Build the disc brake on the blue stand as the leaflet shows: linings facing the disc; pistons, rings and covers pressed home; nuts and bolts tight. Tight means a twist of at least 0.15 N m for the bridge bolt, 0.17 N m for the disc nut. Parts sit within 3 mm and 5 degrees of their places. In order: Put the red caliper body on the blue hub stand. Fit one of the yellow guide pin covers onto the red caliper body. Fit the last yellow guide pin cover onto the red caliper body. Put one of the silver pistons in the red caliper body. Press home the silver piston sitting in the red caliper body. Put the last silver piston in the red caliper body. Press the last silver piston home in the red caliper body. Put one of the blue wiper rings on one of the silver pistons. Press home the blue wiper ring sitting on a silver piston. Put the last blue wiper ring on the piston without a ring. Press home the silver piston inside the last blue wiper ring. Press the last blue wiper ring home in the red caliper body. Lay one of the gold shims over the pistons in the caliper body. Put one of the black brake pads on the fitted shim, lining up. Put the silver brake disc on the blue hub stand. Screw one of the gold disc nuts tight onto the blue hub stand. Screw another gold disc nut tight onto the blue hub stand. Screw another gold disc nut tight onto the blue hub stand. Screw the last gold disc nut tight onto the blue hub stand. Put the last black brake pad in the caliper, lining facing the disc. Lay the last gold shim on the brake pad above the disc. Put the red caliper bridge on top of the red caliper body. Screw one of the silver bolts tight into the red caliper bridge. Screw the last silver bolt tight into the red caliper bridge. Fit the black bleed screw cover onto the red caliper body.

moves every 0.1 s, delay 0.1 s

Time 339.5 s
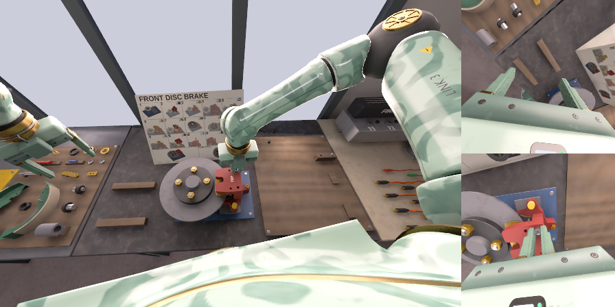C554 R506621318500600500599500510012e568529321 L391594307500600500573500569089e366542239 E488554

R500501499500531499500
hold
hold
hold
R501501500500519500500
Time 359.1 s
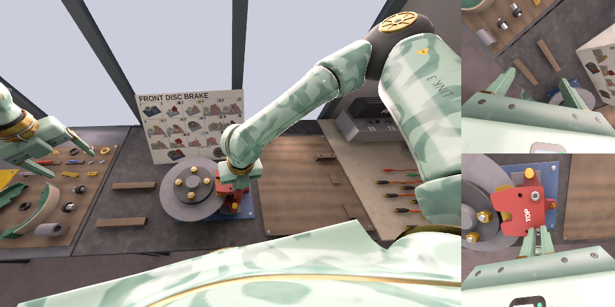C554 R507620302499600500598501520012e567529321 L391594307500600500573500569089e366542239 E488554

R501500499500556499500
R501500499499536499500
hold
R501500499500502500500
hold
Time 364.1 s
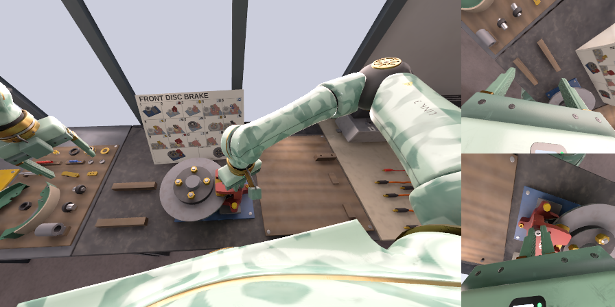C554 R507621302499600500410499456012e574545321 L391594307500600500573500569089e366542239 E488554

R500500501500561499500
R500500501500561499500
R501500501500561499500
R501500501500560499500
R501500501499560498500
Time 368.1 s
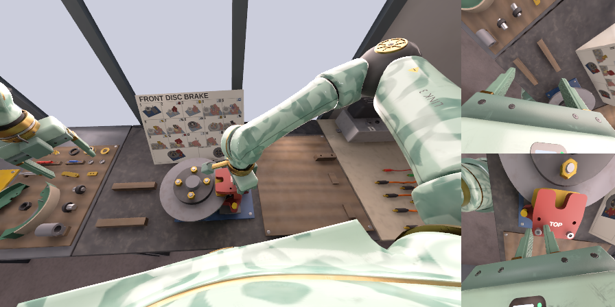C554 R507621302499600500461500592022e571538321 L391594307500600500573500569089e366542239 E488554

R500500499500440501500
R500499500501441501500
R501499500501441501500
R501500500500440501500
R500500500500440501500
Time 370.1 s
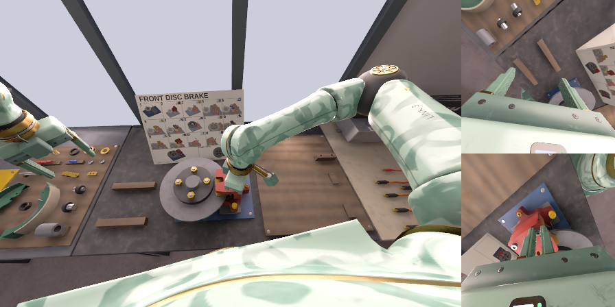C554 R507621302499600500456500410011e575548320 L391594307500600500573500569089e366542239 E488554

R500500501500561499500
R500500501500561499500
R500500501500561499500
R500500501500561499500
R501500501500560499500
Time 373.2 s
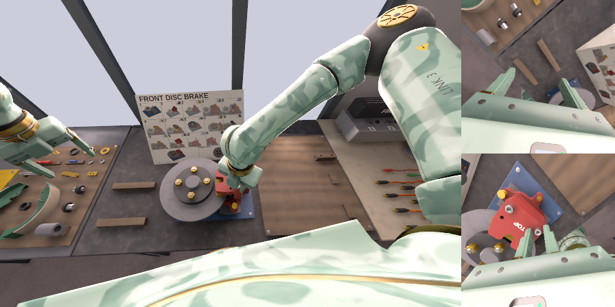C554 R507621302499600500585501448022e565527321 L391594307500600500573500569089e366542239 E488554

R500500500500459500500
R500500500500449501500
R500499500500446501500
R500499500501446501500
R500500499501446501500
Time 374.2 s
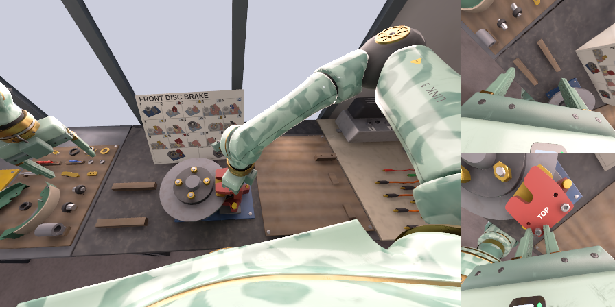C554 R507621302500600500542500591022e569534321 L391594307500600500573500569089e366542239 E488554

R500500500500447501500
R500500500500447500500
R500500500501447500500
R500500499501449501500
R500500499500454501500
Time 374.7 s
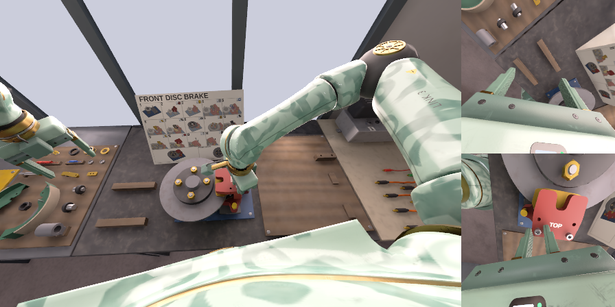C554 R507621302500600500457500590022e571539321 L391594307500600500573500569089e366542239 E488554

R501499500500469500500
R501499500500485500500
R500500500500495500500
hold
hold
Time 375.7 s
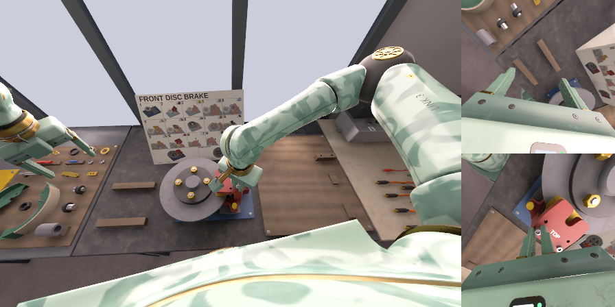C554 R507621302500600500414500552011e572541321 L391594307500600500573500569089e366542239 E488554

R500500499500522500500
R500500499500541500500
R500500499500551500500
R500500499500553499500
R500500500500554499500
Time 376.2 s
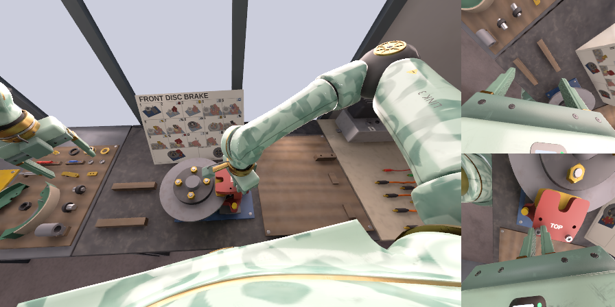C554 R507621302499600500450499586011e571539321 L391594307500600500573500569089e366542239 E488554

R500500500499554499500
R500500500499554500500
R500500500500554500500
R500500500500553499500
R500500500499553499500
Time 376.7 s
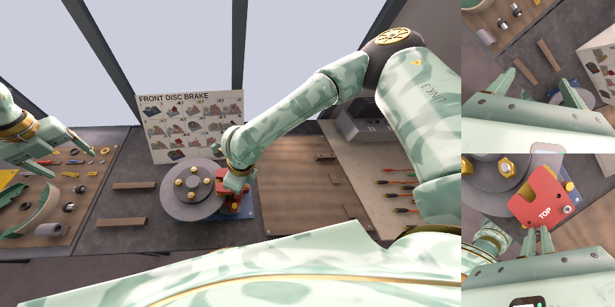C554 R507621302499600500553500585011e569534322 L391594307500600500573500569089e366542239 E488554

R500500500500554499500
R500500500500554499500e497495500
R500500500500554499500
R500500500500554500500
R501500500500553499500
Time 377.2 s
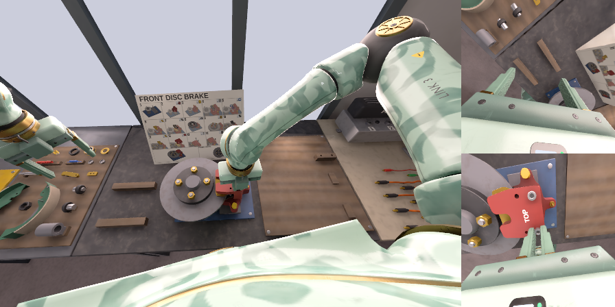C554 R507621302500600500599500513011e567531321 L391594307500600500573500569089e366542239 E488554

R501500500500550499500
R501500500500532499500
hold
R501500500500502500500
hold
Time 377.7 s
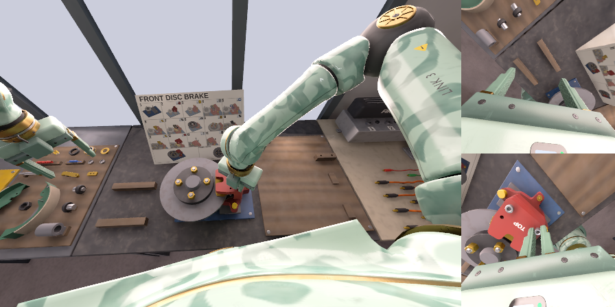C554 R506621302499600500586501448011e565528321 L391594307500600500573500569089e366542239 E488554

hold
R501500500500499500511
hold
hold
hold
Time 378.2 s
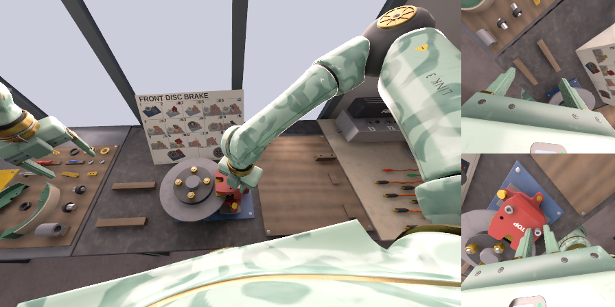C554 R507622302499600500585501448022e565528321 L391594307500600500573500569089e366542239 E488554

R500499500500496500500
R500499500500476500500
R500500500500454500500
R500500499501443501500
R500499500501440501500
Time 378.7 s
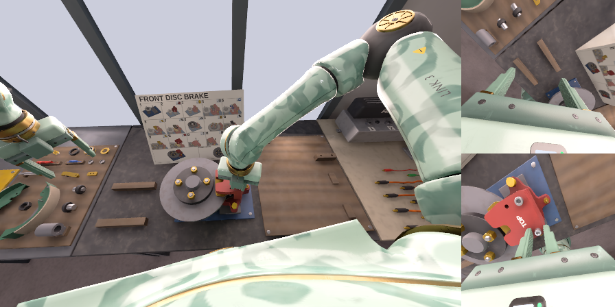C554 R507622302500600500599500490022e566529321 L391594307500600500573500569089e366542239 E488554

R500499500500440501500
R501500500500440500500
R500500500500440501500
R500500499500441501500e505513500
R500500499501441501500
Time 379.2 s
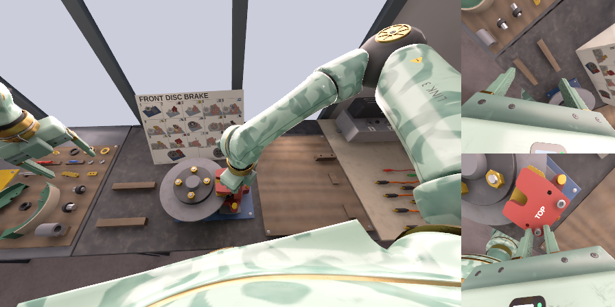C554 R507621302500600500563500578022e569533321 L391594307500600500573500569089e366542239 E488554

R501500500501440501500
R500499500501440501500
R500500500500441500500
R500500500500441500500
R500500500500440501500
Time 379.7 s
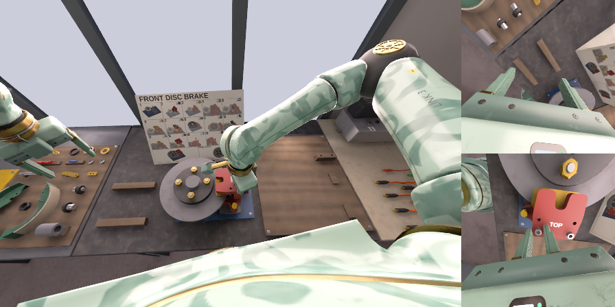C554 R507621302500600500451500587022e571538321 L391594307500600500573500569089e366542239 E488554

R500499499500440501500
R500499500501440501500
R501500500501441501500
R501500500500441501500
R500500499500440501500
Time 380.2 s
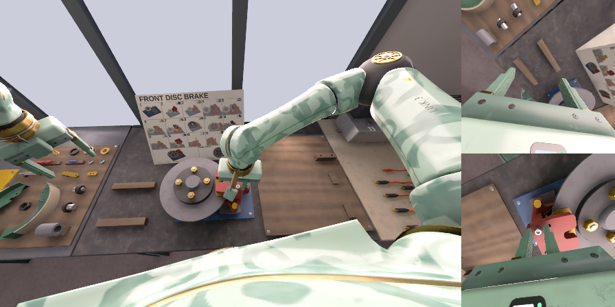C554 R507621302500600500400500497022e573543321 L391594307500600500573500569089e366542239 E488554

R500500500501440501500
R500500500501440501500
R500500500500441501500
R500499500500444501500
R501499499500449500500
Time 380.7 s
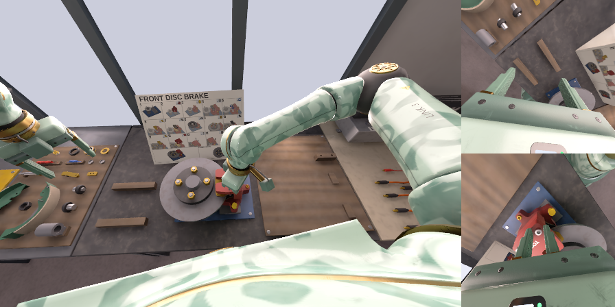C554 R507622302499600500456500410022e575547321 L391594307500600500573500569089e366542239 E488554

R500499499501466500500
R500500500500483500478
R500500500500494500500
hold
hold
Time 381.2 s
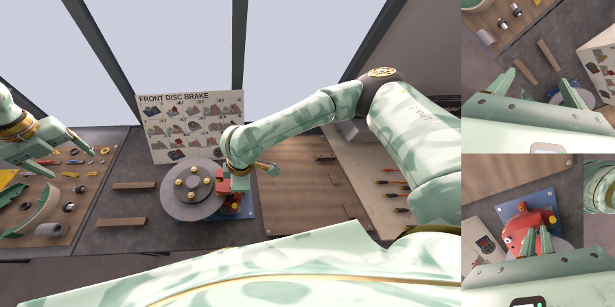C554 R507621302500600500498500400011e575549320 L391594307500600500573500569089e366542239 E488554

R500500501500505500500
R500500501500525500500
R500500501500547500500
R500500501500559499500
R500500500500562499500
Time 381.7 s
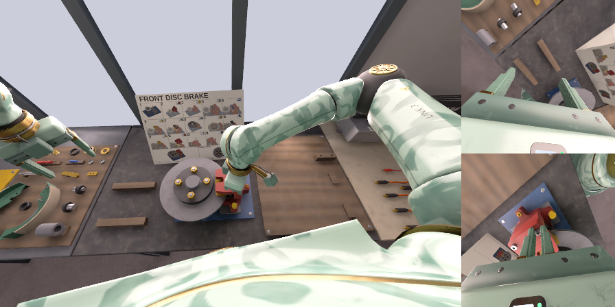C554 R507621302499600500455500411011e575548321 L391594307500600500573500569089e366542239 E488554

R500500500500562499500
R501500500500561499500
R501500500500561499500e498494501
R501500500500561499500
R501500500500562499500
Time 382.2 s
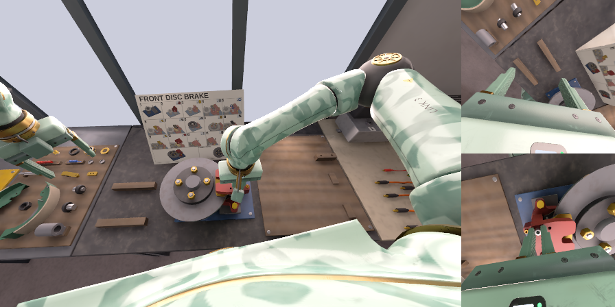C554 R507621302500600500400500500012e573543321 L391594307500600500573500569089e366542239 E488554

R501500500500562499500
R500500500500561499500
R500500499499561499500
R500500500499561500500
R500499500500561500500
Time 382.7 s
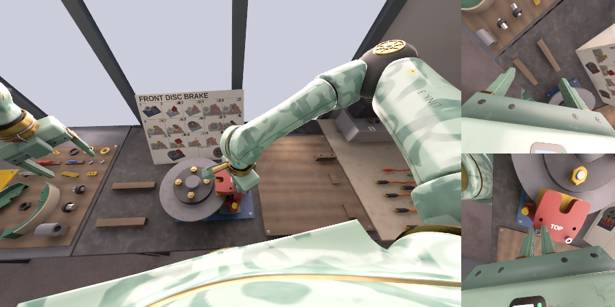C554 R507621302500600500456500590012e571538321 L391594307500600500573500569089e366542239 E488554

R500499500500561499500
R500499500499561499500
R500499500500561499500e497494500
R500500500500562499500
R500500500500562500500
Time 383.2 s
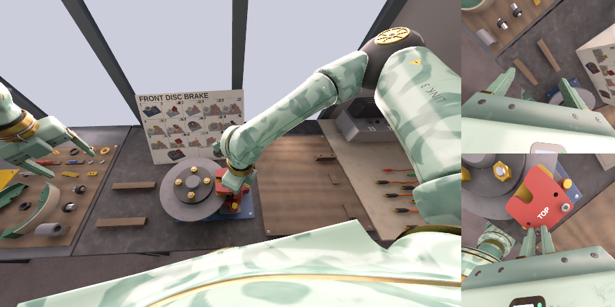C554 R507621302500600500560500580012e569534322 L391594307500600500573500569089e366542239 E488554

R501500500500557500500
R501499500500536500500
R501499500500514500500
hold
hold
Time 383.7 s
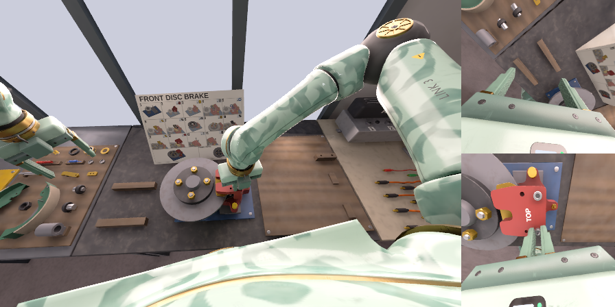C554 R507621302499600500597501526011e568531321 L391594307500600500573500569089e366542239 E488554

R501499500500500499510
hold
R500499500500500500500
R500500499
R500498500500500500505
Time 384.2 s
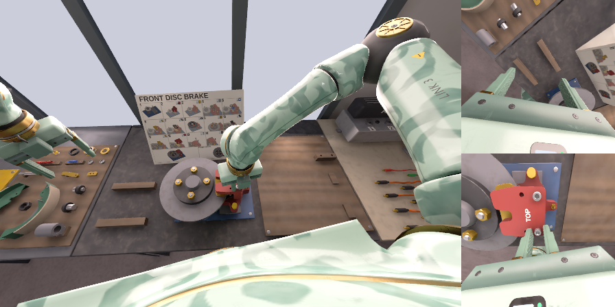C554 R507621302500600500597500526021e567531321 L391594307500600500573500569089e366542239 E488554

R502485503
R505473509
R515484525500498500500
R524503541500497500500
R529516551500497500500
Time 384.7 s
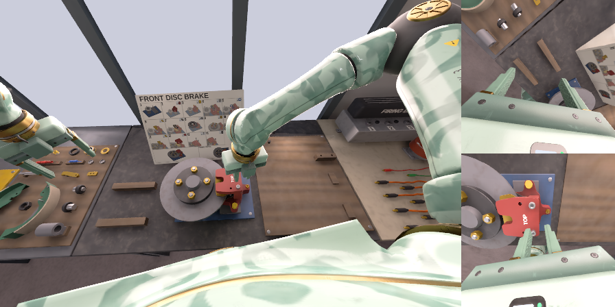C554 R510614308500600500596500527026e573526320 L391594307500600500573500569089e366542239 E488554

R530520554500497500500
R530522553
R530522553500498500500
R530523553501497500500
R531523554501497500500
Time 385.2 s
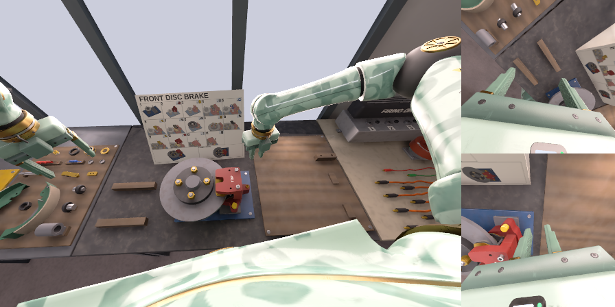C554 R527626338500600499595501532026e588536317 L391594307500600500573500569089e366542239 E488554

R530523554501497500500
R530522554501497500500
R530522554501497500500
R529523552501497500500
R523524543
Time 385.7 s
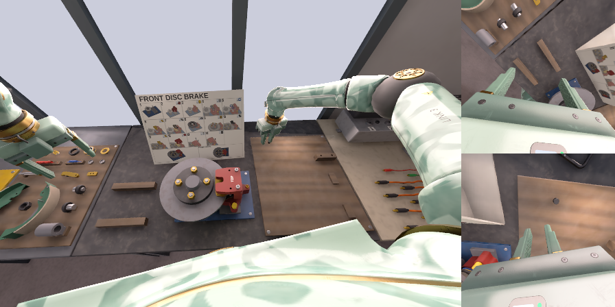C554 R543637366500600499593501537026e587548317 L391594307500600500573500569089e366542239 E488554

R516523530501499500500
R507514516
R502505505
hold
hold
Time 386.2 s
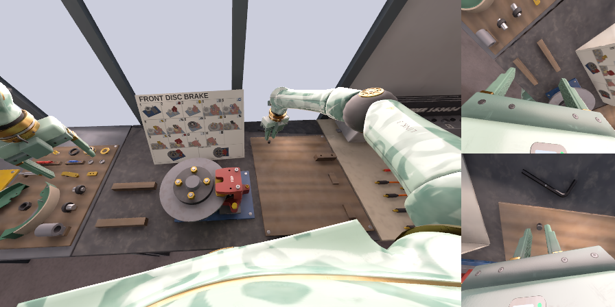C554 R550645377500600499592501538026e578558318 L391594307500600500573500569089e366542239 E488554

hold
hold
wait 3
R501506500501499500500
R502512499
R502517499
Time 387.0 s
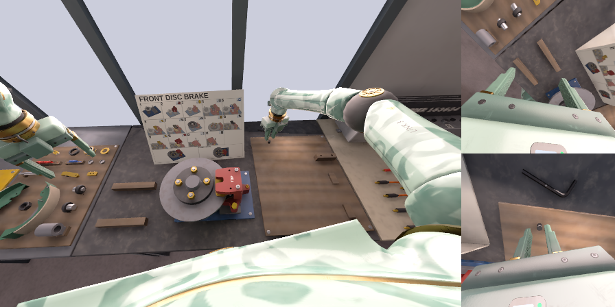C554 R549645377500600500592500538026e578559318 L391594307500600500573500569089e366542239 E488554

R501517500
R500512500
R500505500
hold
hold
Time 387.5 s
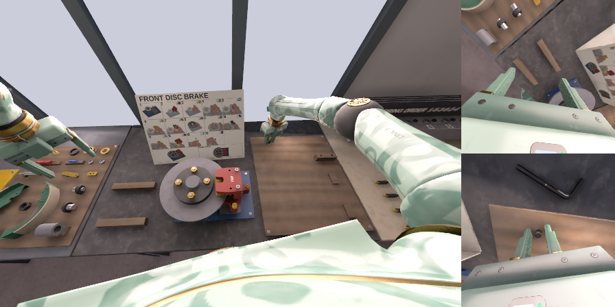C554 R550652377500600500592500539026e575564317 L391594307500600500573500569089e366542239 E488554

R500500499500500499474
hold
hold
hold
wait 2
R495490491500497500500
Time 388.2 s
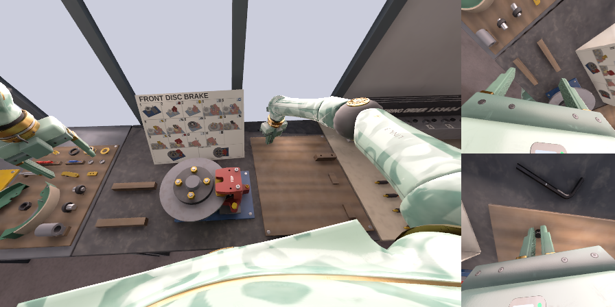C554 R550653377501600500592499539011e574564317 L391594307500600500573500569089e366542239 E488554

R489480479500493500500e525475501
R483477464500488500500e530471499
R478481452499484501500e527475497
R475483446499482501500
R474483445499482500500
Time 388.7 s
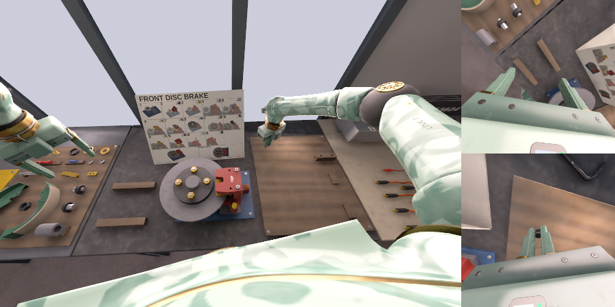C554 R544646366501600501586499550011e586553317 L391594307500600500573500569089e366542239 E488554

R474483446499482500500
R474484446499482500500
R474484446500482500500
R473483446500482500500
R474483446499482499500
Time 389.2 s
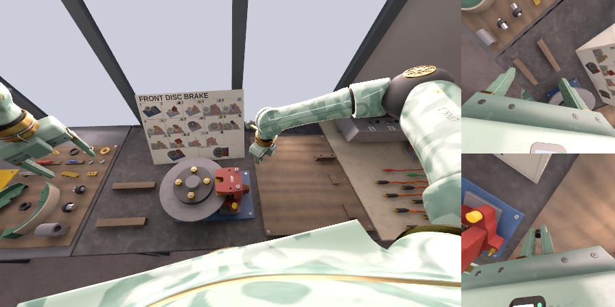C554 R529637336500600501563499578011e590546316 L391594307500600500573500569089e366542239 E488554

R475485448499482499500
R479491457499485500500
R484497468500489500500
R492500482500494500500
hold
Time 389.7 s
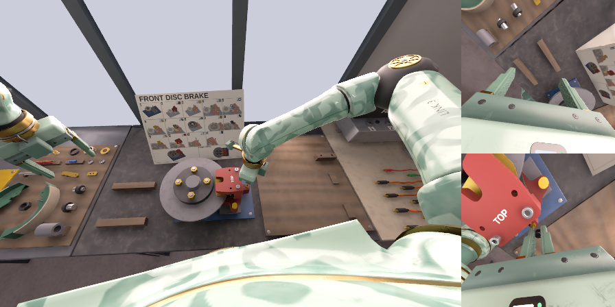C554 R517631312501600501539498592011e581543319 L391594307500600500573500569089e366542239 E488554

R500499499
hold
hold
R500500500
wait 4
R500504500500500501500
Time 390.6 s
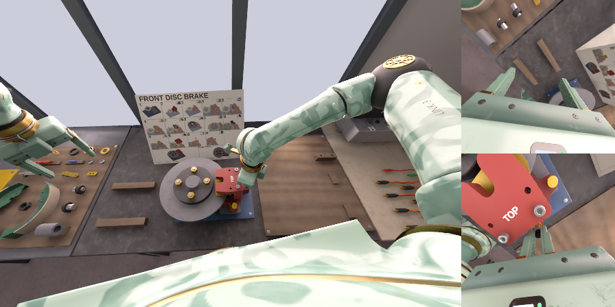C554 R516631310501600501537499593011e580543320 L391594307500600500573500569089e366542239 E488554

R499509501500501501500e499504500
R500510501
R500508500
R500508500
R500508500
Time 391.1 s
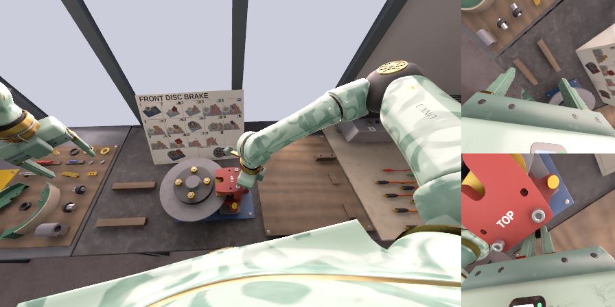C554 R516635311500600501538499592011e580546320 L391594307500600500573500569089e366542239 E488554

R500508499
R500508499
R501509499
R501512500
R501512500
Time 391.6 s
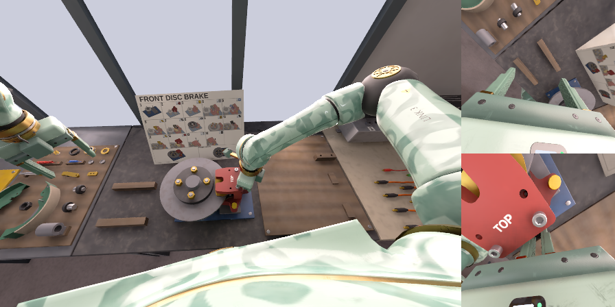C554 R516638311500600502538498593011e579548320 L391594308500600500573500569089e366542240 E488554

R501512499
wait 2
R501505499
R501499499
R501498499
hold
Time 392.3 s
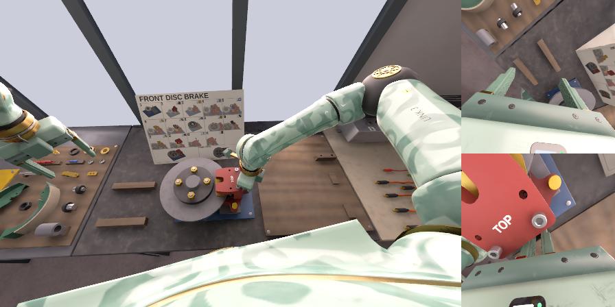C554 R516638311500600501538499593011e579548319 L391594307500600500573500569089e366542239 E488554

hold
hold
R501499499
R501500500
hold
hold
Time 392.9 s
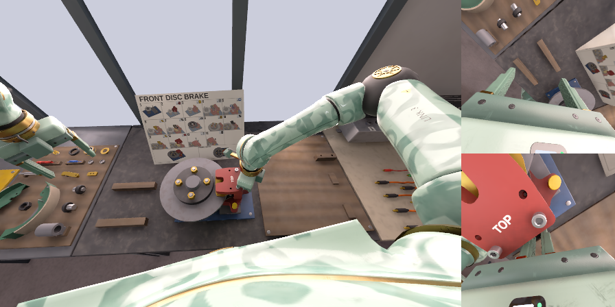C554 R516638311500600501538499592011e579548319 L391594307500600500573500569089e366542239 E488554

hold
R501500499500500500511
hold
hold
hold
R500491500
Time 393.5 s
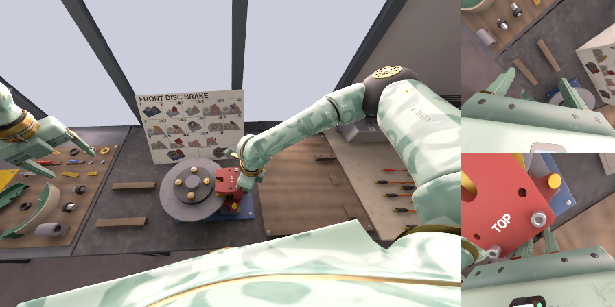C554 R516638311500600501538499592022e579548319 L391594307500600500573500569089e366542239 E488554

R500475500
R500462500
R500457500
R505458502500500500540
R513461505500499500540
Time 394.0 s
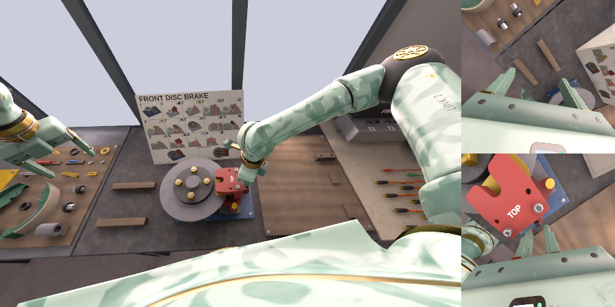C554 R516626311500600501538499592022e581538319 L391594307500600500573500569089e366542239 E488554

R527469510500500500540
R543481516499500500519
R554491521
R558494523
R553495521
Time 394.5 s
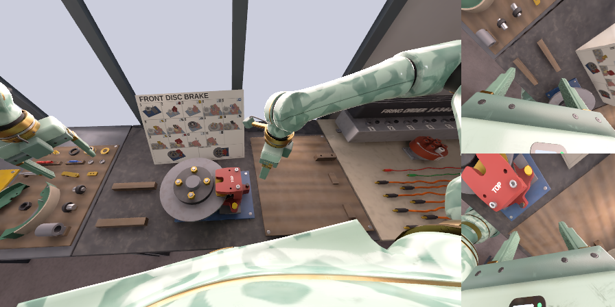C554 R533610318499600501538500593080e601530310 L391594307500600500573500569089e366542239 E488554

R545497517499500499500
R531499512
R514500506
hold
R500500500
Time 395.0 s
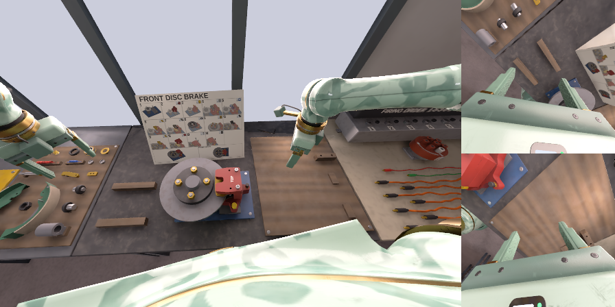C554 R553609325499600499538501593080e617532297 L390594307500600500573500569089e366542239 E488554

hold
hold
hold
hold
hold
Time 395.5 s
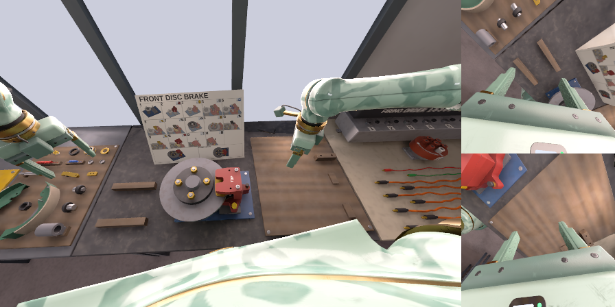C554 R553609325500600500538500593080e617532298 L391594307500600500573500569089e366542239 E488554

hold
hold
hold
hold
hold
